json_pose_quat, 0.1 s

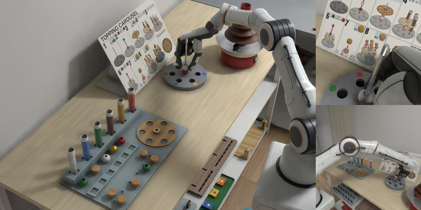R 643 -423 70, 2 37 -93, 100 -5 0, 13, tips 22 42 177, 23 89 178, 9 64 89, -14 61 80, -31 59 72. Base. Camera 115 1178 1290, 29 -70 -66, -92 -39 0
{"arm": {"position": [0.643, -0.423, 0.070], "rotation": [0.128, -0.713, -0.676, -0.135], "gripper": 0.013, "thumb": [0.022, 0.042, 0.177], "index": [0.023, 0.089, 0.178], "middle": [0.009, 0.064, 0.089], "ring": [-0.014, 0.061, 0.080], "little": [-0.031, 0.059, 0.072]}, "base": [0.000, 0.000, 0.000]}

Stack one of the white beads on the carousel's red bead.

{"arm": {"position": [0.643, -0.423, 0.068], "rotation": [0.129, -0.713, -0.676, -0.134], "gripper": 0.014, "index": [0.023, 0.091, 0.178], "middle": [0.009, 0.064, 0.090], "ring": [-0.015, 0.061, 0.080], "little": [-0.030, 0.059, 0.072]}}
